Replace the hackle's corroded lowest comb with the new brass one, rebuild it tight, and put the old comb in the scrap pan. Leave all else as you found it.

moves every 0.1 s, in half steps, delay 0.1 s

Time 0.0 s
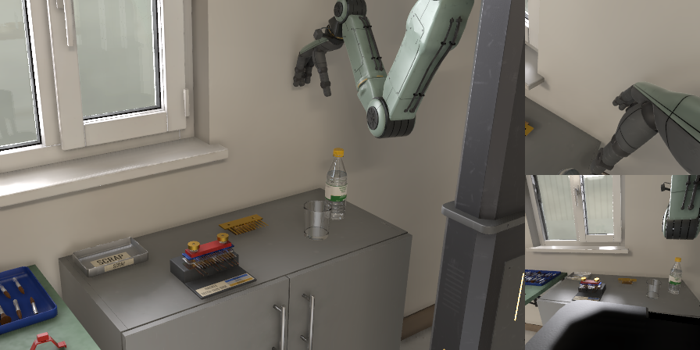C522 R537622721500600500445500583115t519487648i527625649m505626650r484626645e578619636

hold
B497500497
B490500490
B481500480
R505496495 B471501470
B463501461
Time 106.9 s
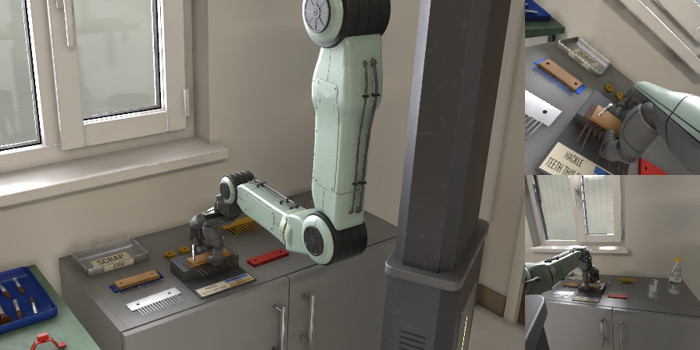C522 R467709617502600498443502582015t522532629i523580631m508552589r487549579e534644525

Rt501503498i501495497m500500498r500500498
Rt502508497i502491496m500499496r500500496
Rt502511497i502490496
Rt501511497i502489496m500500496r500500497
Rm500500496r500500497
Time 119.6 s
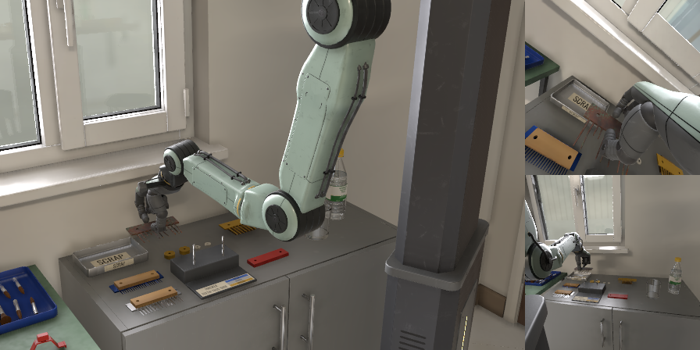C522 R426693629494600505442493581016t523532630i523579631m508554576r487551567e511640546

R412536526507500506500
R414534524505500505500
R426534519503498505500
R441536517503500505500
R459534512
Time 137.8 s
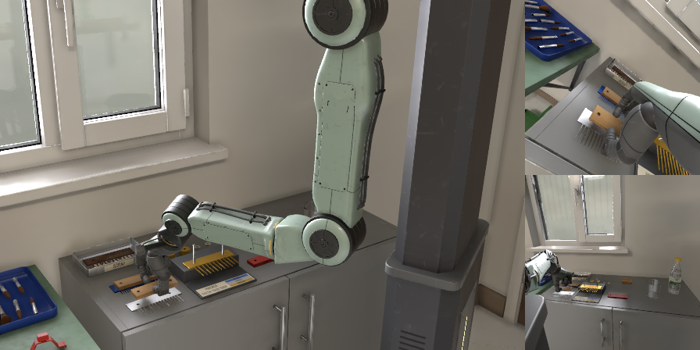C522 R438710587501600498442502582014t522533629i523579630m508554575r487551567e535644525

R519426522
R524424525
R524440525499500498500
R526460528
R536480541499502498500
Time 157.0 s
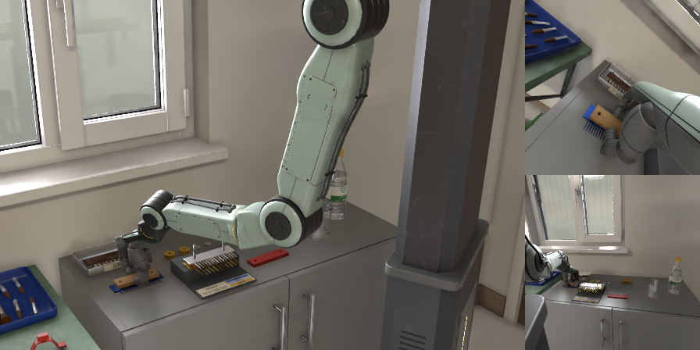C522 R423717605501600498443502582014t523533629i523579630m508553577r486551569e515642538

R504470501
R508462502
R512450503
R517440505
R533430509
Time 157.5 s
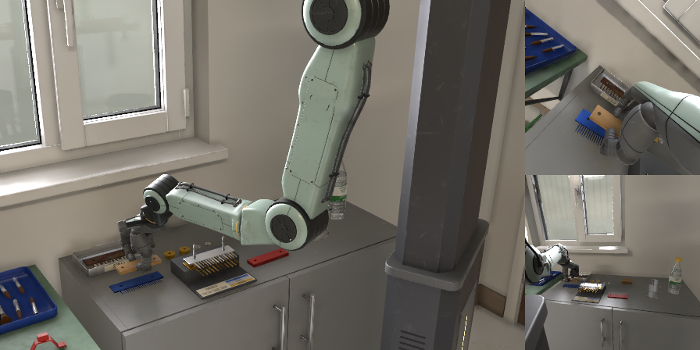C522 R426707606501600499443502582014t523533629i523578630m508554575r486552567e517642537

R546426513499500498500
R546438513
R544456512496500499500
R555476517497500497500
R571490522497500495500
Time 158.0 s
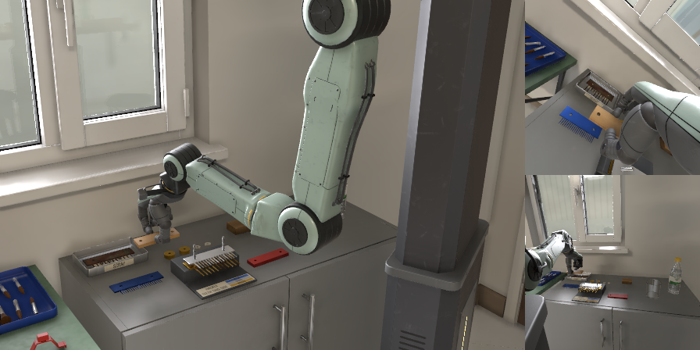C522 R438690609501600497443503582014t523533629i523578630m508554575r486552567e523643534

R588496526495500496500
R598498529495500496500
R591500525
R575506521499500498500
R550516514
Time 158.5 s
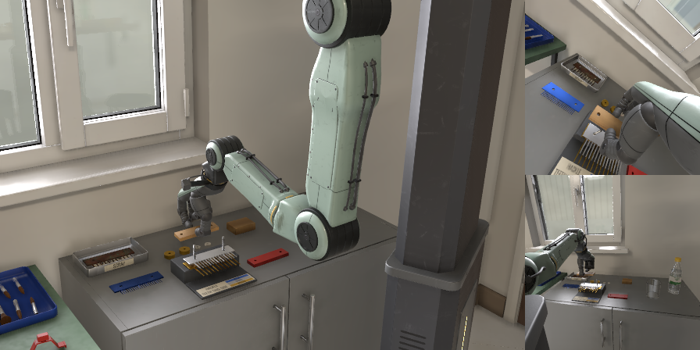C522 R464690616504600494443507582014t523533629i523578630m508554575r486552567e531644528

R525522507
R509518505
R502512501
R500506500
hold
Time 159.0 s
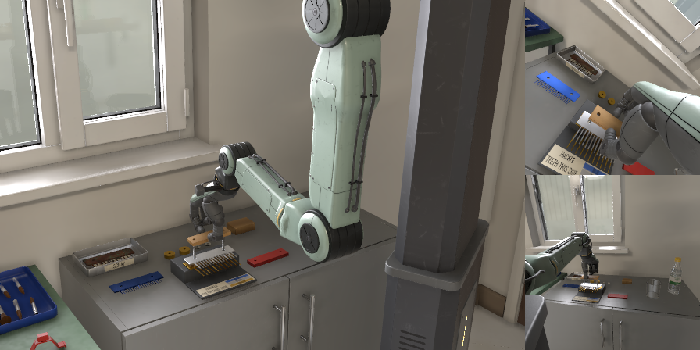C522 R468694617504600493443508582014t523533629i523578630m508554575r486552567e532644527

hold
R500502500494498500500
R500506500487496501500
R500508500
R500508500t499506497
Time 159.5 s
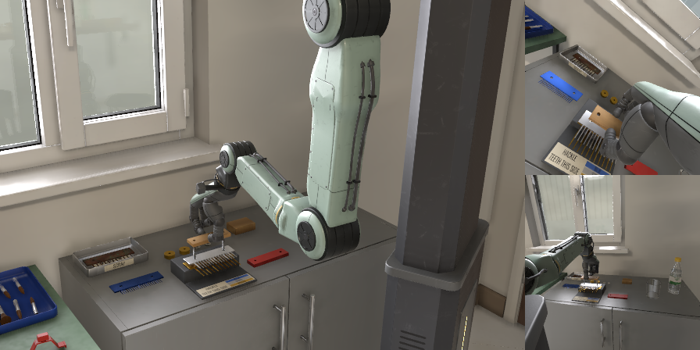C522 R467695617504599488442512580014t523533629i523578630m508554575r486552567e531644529

R500508500
R501506498
R500504500
hold
hold
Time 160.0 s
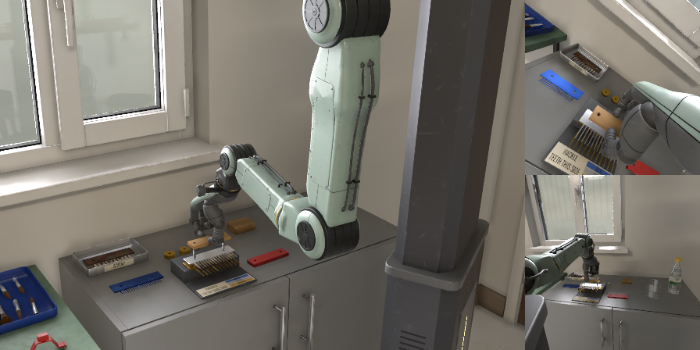C522 R467697617504599488442512580014t522533629i523578630m508554575r486552567e531644529

hold
R501510498
R501522498
R500526500
R500524500
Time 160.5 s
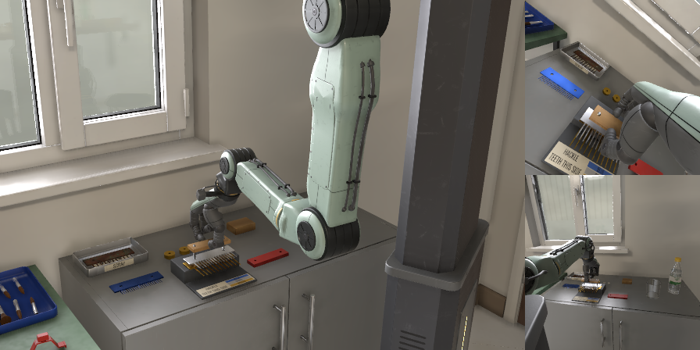C522 R467701617504599488442512580014t522533629i523579630m508554575r486552567e531644529

R500524500
R500522500t500505498i501494498
R500512500t500502499i500498499
R500504500t500499500i500501500
hold
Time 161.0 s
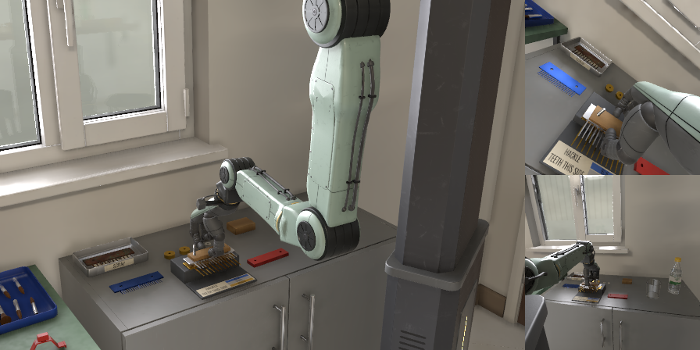C522 R467705617504599488442512580015t522533629i523579630m508554575r486552567e531644529

Rt500498500i500501500
Ri500501500
Rt500497500i499504500m500500501r500500501
Rm500499506r500498506
Rm500498509r500497508
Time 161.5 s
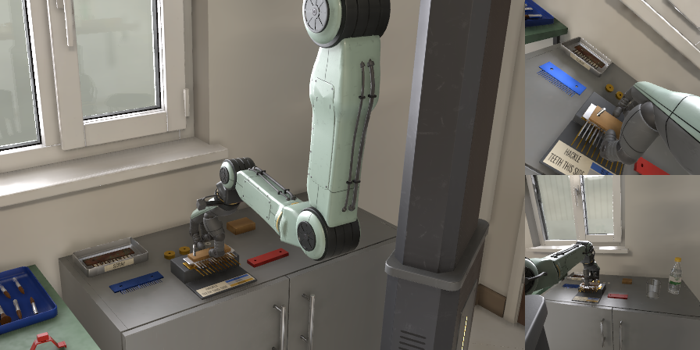C522 R467705617504599488442512580019t522530629i523582631m508554576r486551568e531644529

Ri500501500m500498509r500497508
Rm500500507r500499506
Rm500501505r500500504
hold
Rr500500502
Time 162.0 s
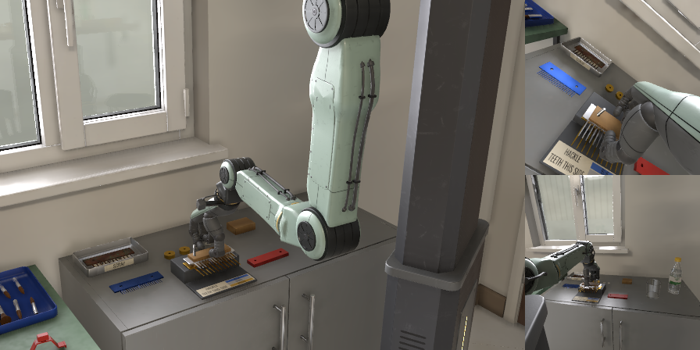C522 R467705617504599488442512580020t522529629i523584631m508553589r486548579e531644529

hold
R500498500
R500486500
R496470499
R481452495
R465444490
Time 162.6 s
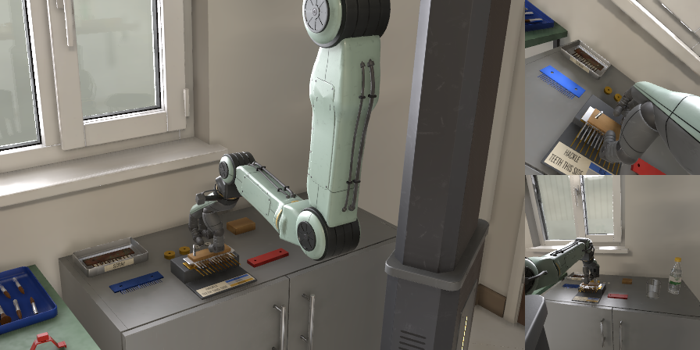C522 R466699616504599488442512580021t522529629i523584631m508553589r486548580e531644529

R454456487
R448474486502500501500m500500501
R440492484504500501500
R436508482506500502500
R431528481505500504500
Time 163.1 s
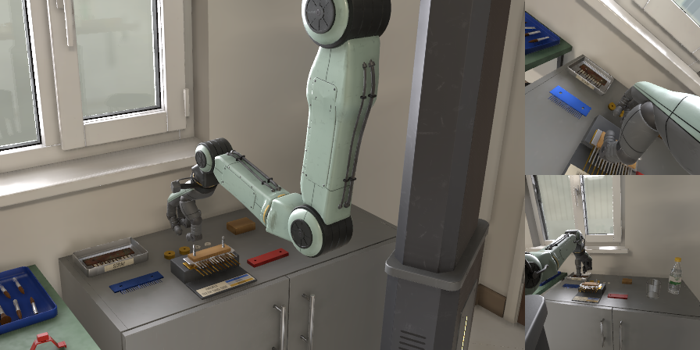C522 R450693612504600491442510581021t522529629i523584631m508553590r486548580e527644533

R427546480505502504500
R421556476508502502500
R420560476508500502500
R425560477505500504500
R438556483
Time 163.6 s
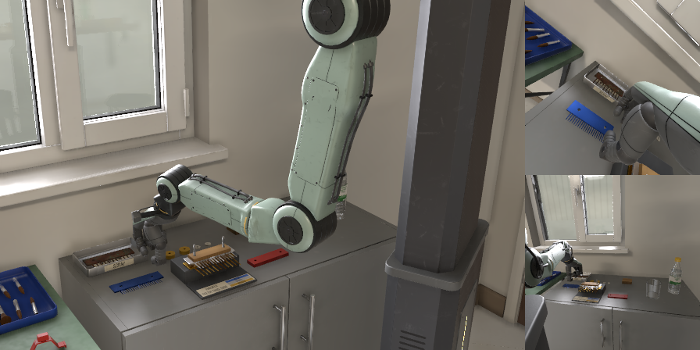C522 R429708607503600497443504582021t522529629i523584631m508553590r486548580e518643537

R460548489501500502500
R481534495
R494518498
hold
hold
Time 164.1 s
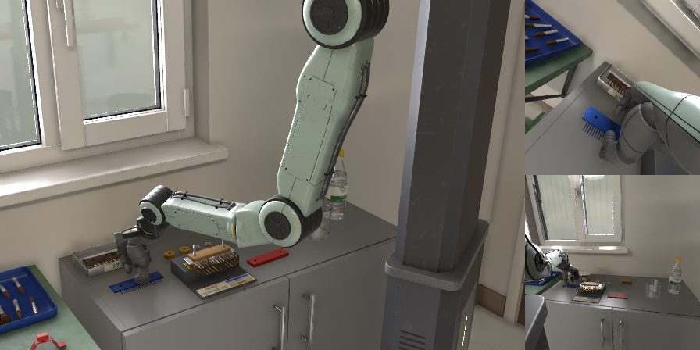C522 R423716605502600497443503582021t522529629i523584631m508553590r486548580e514642538

hold
R499506502
R499512502
R501516502
R499516502
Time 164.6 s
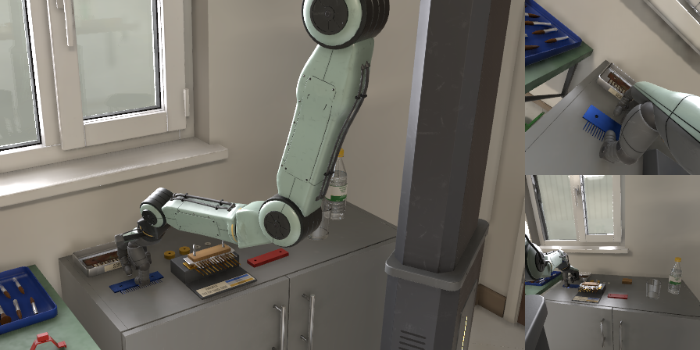C522 R423718605502600497443503582021t522529629i523584631m508553590r486548580e514642539

R500514500
R500510500
R500506500
hold
hold
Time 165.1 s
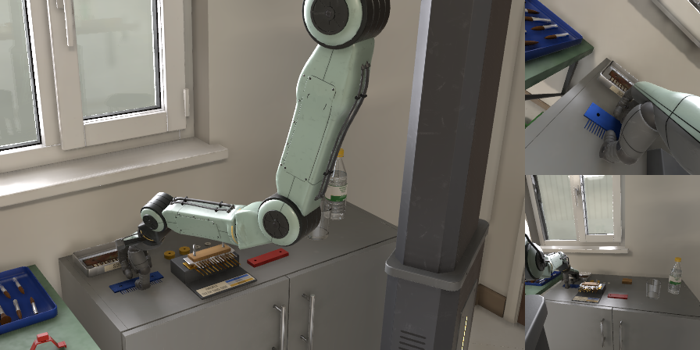C522 R423720605501600497443503582020t522529628i523583630m508553590r486548580e513641539

Rt500502500i500498500
Rt500505500i500495500
hold
Ri500495500
Rt500499500i500499500
Rt501502499i501496498m500500498r500500498
Rt501505498i501494497m500499496r500500496
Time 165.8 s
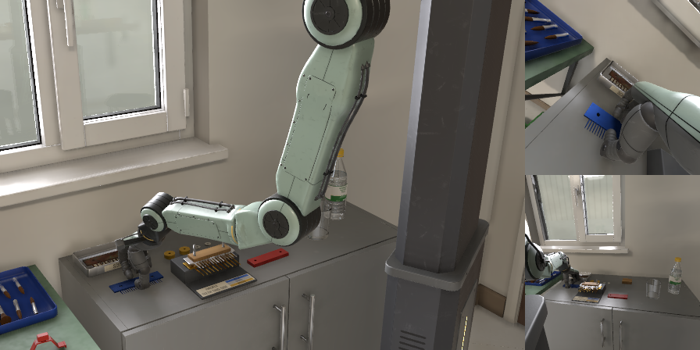C522 R423720606501600497443503582016t522531628i523579630m508553589r486548579e513642539

R501504498t501507498i501493497
Rt500507498i501491497m500500496r500500496
Rt501507498m500500496r500500497
Rm500500496r500500497
Rm500500496r500501497
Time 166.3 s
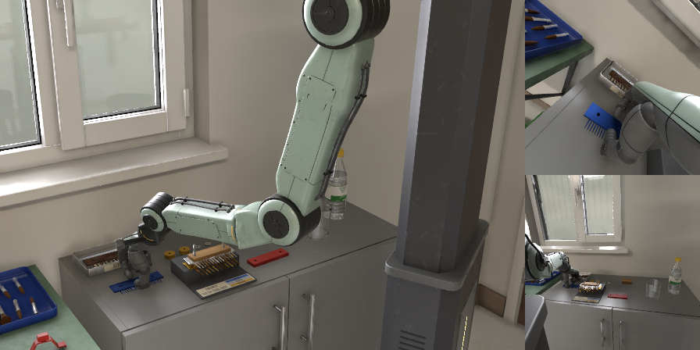C522 R423720605502600497443503582015t522532628i523580631m508552583r487548573e513642539

hold
Rm500500496r500501497
R500500500
R500494500m500501497r500501497
R500488500
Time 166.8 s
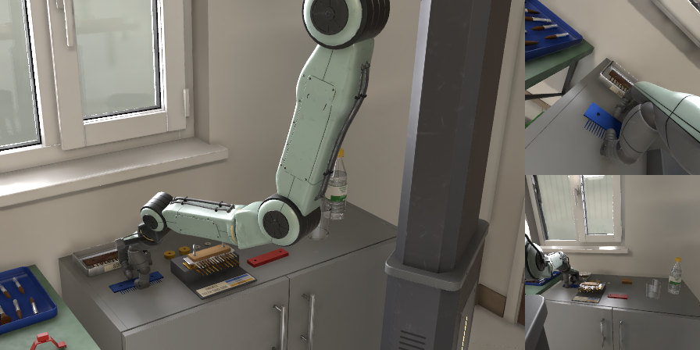C522 R423720605502600497443503582015t523532629i523579631m508552577r486550569e513642539

R502480501
R502472501m500501499r500502499
R504464501
R504456501
R506448502
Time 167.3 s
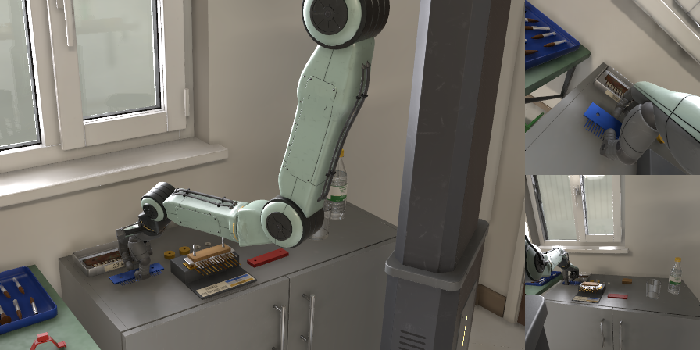C522 R424711606502600497443503582016t523532629i523579631m508554576r486552567e515642538

R515440504
R525434507
R535432510
R540436511
R542456512
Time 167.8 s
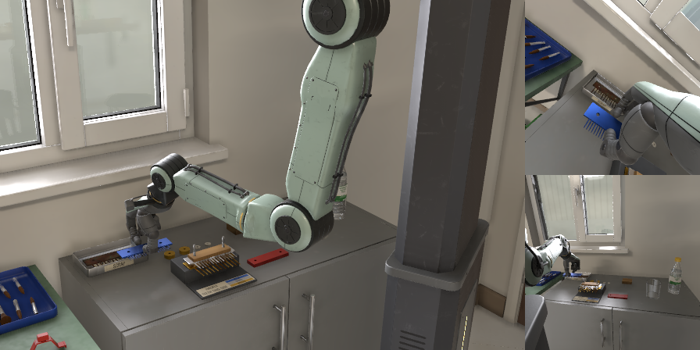C522 R431693608501600498443503582016t523532629i523579631m508554576r486552567e521643536

R546478513499502498500
R564490518
R581494522
R593494526499500498500
R594496526
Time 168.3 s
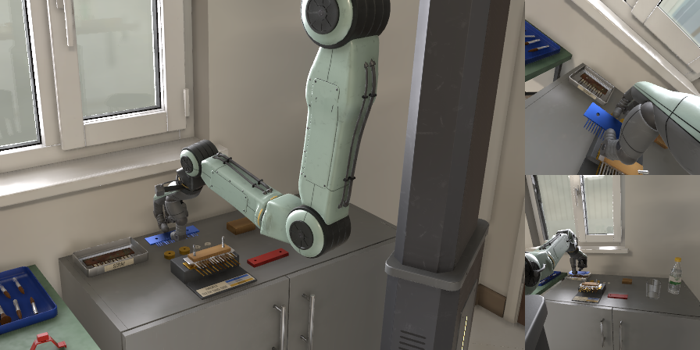C522 R451690613502600497443504582016t523532629i523579631m508554576r486552567e529644531

R583502523
R567508519
R544516512
R523520506t499508497
R510518503
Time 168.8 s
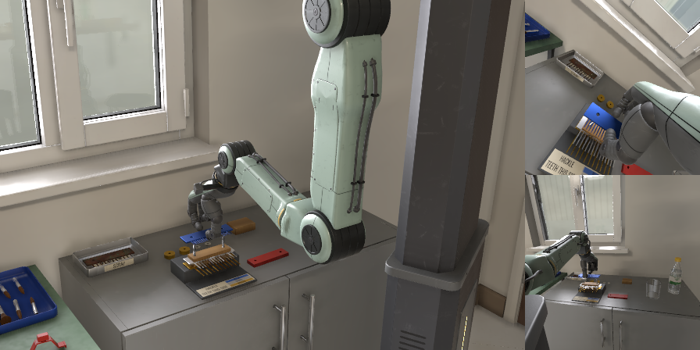C522 R467692617502600496443504582016t523532629i523579631m508554576r486552567e533644526

R502512501
hold
hold
hold
R501502498496500501500
R501504498493500502500
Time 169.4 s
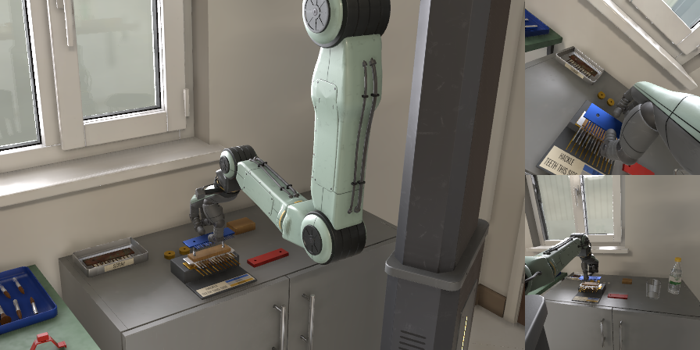C522 R467695617503600496443505582016t522532629i523579631m508554576r486552567e533644526

R500506500
R500506500
R500508500
R500508500
hold
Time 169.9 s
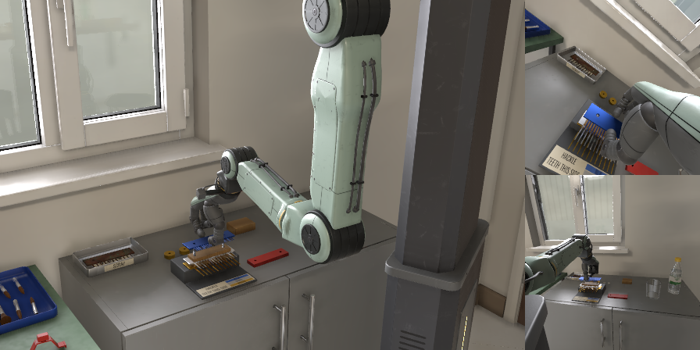C522 R467697617502600493443507582016t522532629i523579631m508554576r486552567e533644526

hold
hold
R500510500
R500522500
R500526500
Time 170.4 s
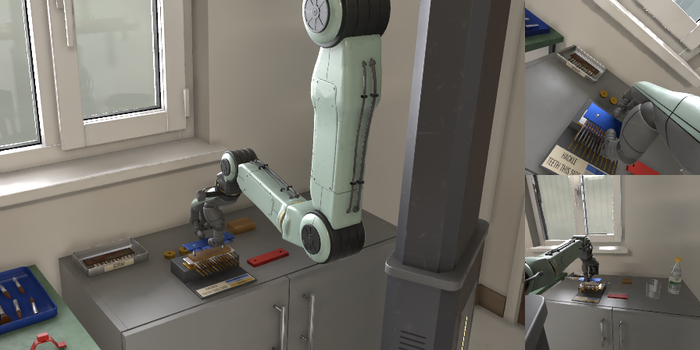C522 R467699617502600493443507582016t522532629i523579631m508554576r486552567e533644526

R501526498t501506497i501494498
R501516498t500502499i500498499
Rt500499500i500501500
hold
Rt500498500i500501500
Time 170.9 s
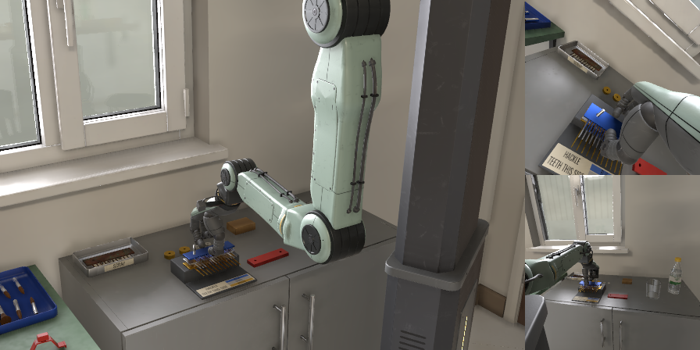C522 R467703617502600493443507582016t522532629i523580631m508554576r486552567e533644526

Rt500497500i499504500m500499504r500498504
Rm500498508r500499506
Rm500498509r500499506
Rm500500507r500499506
Rm500500505r500498505
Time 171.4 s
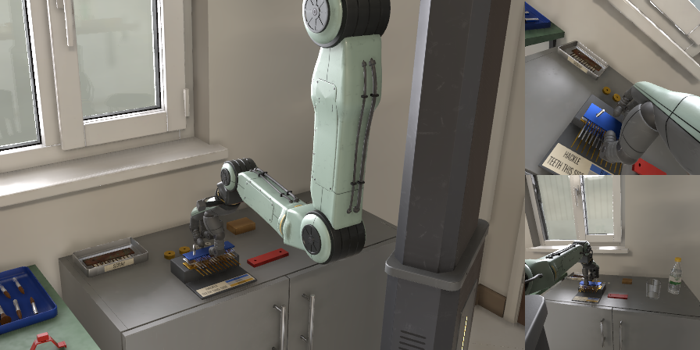C522 R467703617502600493443507582020t522528629i522584631m508552585r486551574e533644526

Rm500501504r500498505
hold
hold
R503486503
R509472507
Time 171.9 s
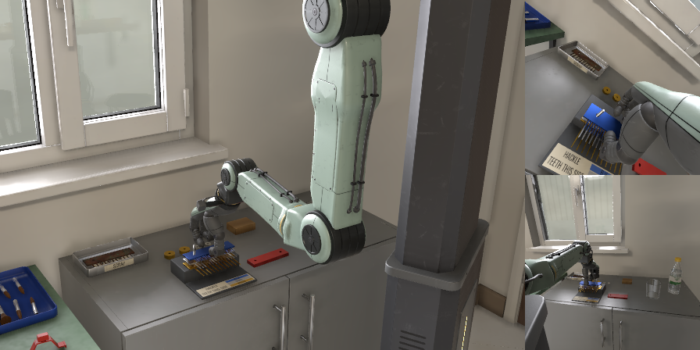C522 R467703617502600493443507582021t522528629i522584631m508553589r487548579e533644526

R523458513
R538450521
R545458525500500500500
R548472528502500501500
R550492528
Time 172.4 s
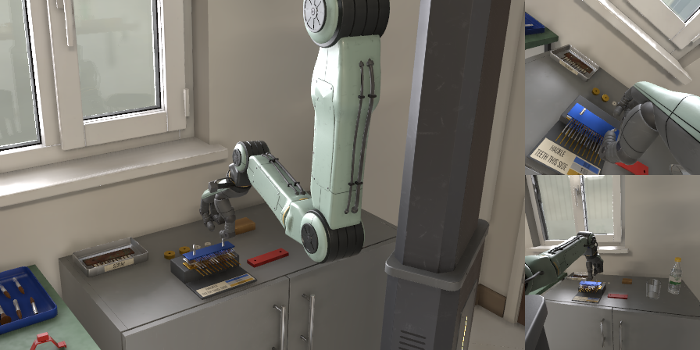C522 R475692621502600494443506582021t522528629i522584631m508553589r487548579e533644526

R552510529502500499500
R556532530504500499500
R558552531
R561562534504500499500
R563564536
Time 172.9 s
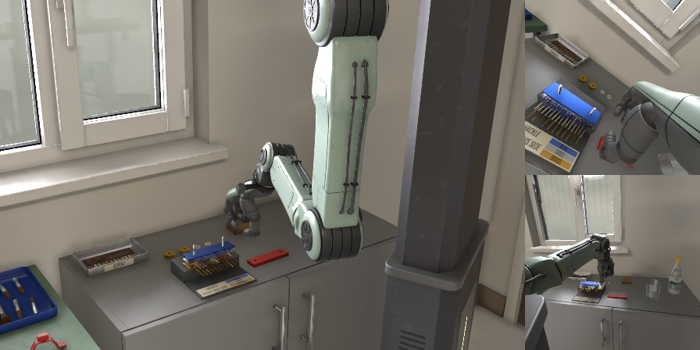C522 R492699630501600496443504582021t522528629i522584631m508553589r487548579e533644527

R557564532
R546558527502500501500
R529546516
R514530508502500499500
R506516502
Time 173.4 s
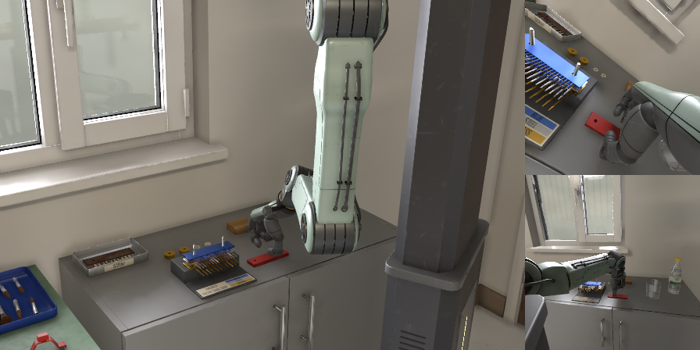C522 R504715638500600498443502582021t522528629i522584631m508553589r487548579e532644532

hold
hold
hold
R500506500500498500500
R500510500500496500500
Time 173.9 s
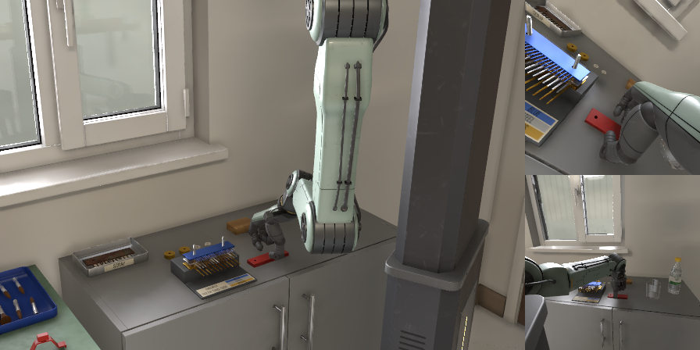C522 R505716638501600498443502582021t522528629i522584631m508553589r487548579e532644532

R500514500500496500500
R500516500
R500516500
R500510500
R500506500
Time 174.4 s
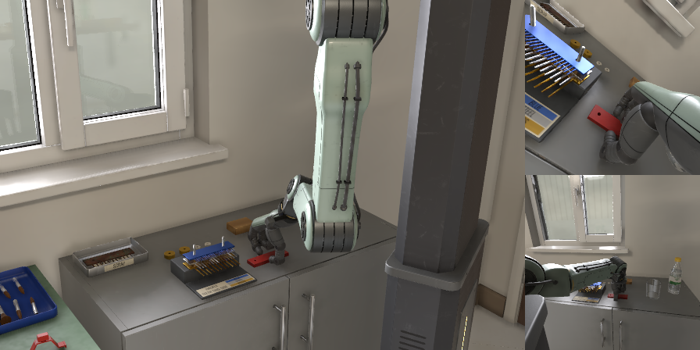C522 R505720638501600498441502581021t522528629i523584631m508553589r487548579e532644534

hold
Ri500501500
Rt500502499i500499500
Rt500506499i500496500
hold
Rt500499500i500496501
Rt501498500i500500501
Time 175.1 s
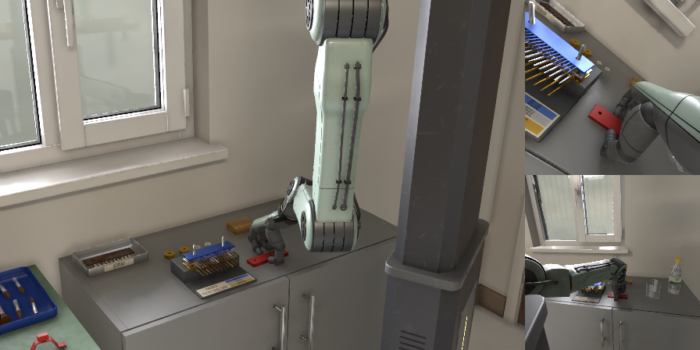C522 R505720638501600499441502581017t522531629i523580630m508553589r487548579e532644534

Rt501501499i500498499m500500499r500500499
Rt501505498i501496498m500500496r500500496
Rt501507498i501494498
Rm500500496r500500496
Rt500506499i501494499m500500496r500500497
Ri501493499m500500496r500500497
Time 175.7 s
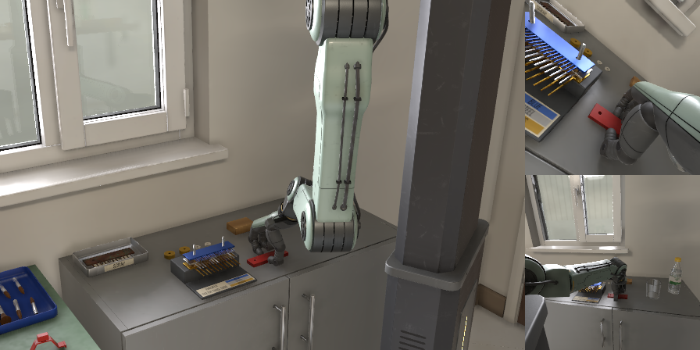C522 R505721638501600498441502581015t523532628i523579629m508553585r487548575e532644534

Rt500507498i501493498m500500496r500501497
Rm500500496r500501497
R500500500
R500496500m500500497r500501497
R498492499
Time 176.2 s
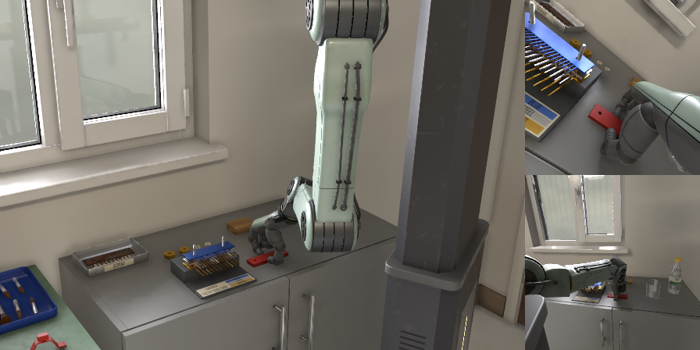C522 R505720638501600498441502581014t523533629i523579630m508553579r487549570e532644533

R498484499m500501498r500501498
R498478499
R496472499m500501499r500502499
R495466496
R495454496
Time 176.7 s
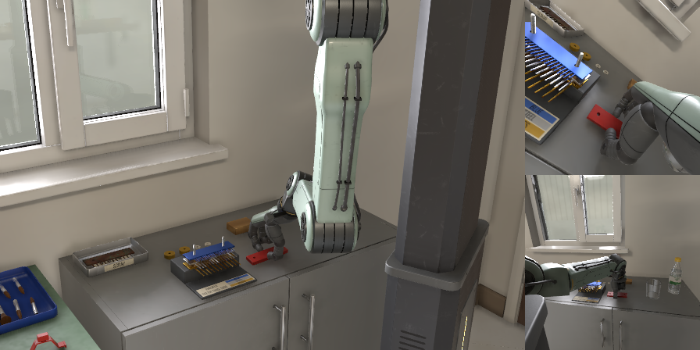C522 R504715637501600499441502581015t523533629i523579630m508554576r486552567e532644532

R493444496
R489434495
R486428492
R482428491
R477438487498500499500
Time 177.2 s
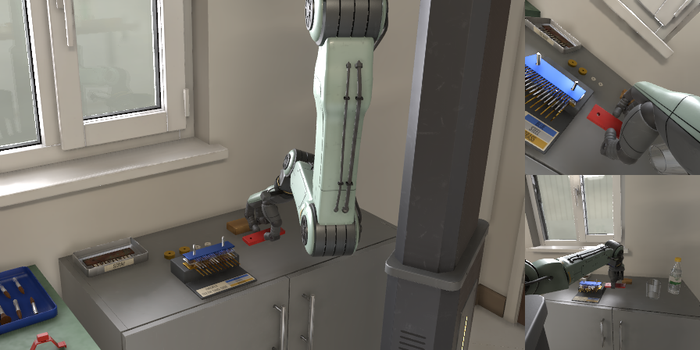C522 R501698636501600499441502581015t523533629i523579630m508554576r486552567e532644529

R467458483
R458478478498500499500
R443490468497502497500
R426492459495502496500
R417494454494502498500
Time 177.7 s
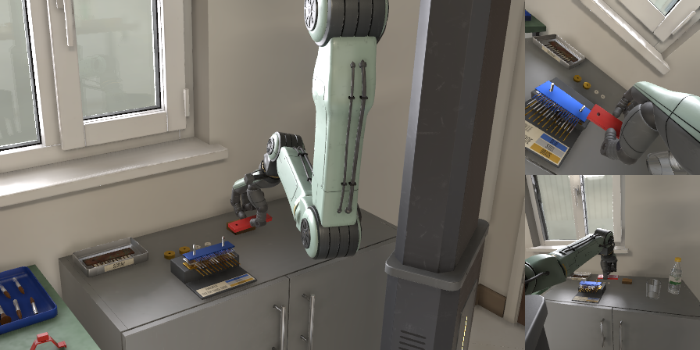C522 R489690629503600497442505581015t522533629i523579630m508554576r486552567e533644527

R415494454496502499500
R426500459496500499500
R441506467498500499500
R460514479
R478518488
